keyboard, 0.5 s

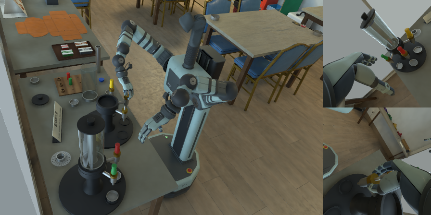R -45 972 1155, -2 100 -1, 62 0 -78, 27, tips 12 19 104, 20 58 105, 6 59 106, -8 37 46. L 81 799 723, 0 100 1, 85 0 53, 81, tips 13 10 103, 18 -89 104, 3 -89 105, -11 -90 102. Base. Camera 1939, 10 66 74, 99 -16 0

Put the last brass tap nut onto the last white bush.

R> d1 f3 s2 e37 l1 x15 thumb 1 3 0 index 0 -1 0 middle 0 -2 -1
